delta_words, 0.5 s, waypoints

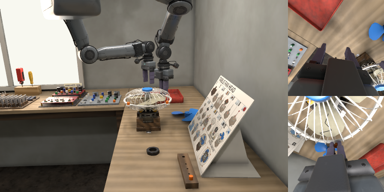R 96 313 1233, 0 100 0, -71 0 70, 12. L 19 294 1453, 0 100 0, 51 0 -86, 64. Base. Camera 473, -1 26 97, 100 4 0

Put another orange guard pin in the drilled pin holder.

R up 36 near 5 tipaway 0 close 12 L right 0 B500500500
